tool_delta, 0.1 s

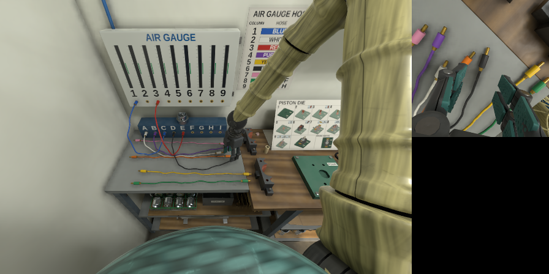R 135 625 510, 0 100 0, 44 0 -90, 54. Base. Camera 1563, 0 70 72, 100 0 0

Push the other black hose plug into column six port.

R500500515500502503467 B500500500
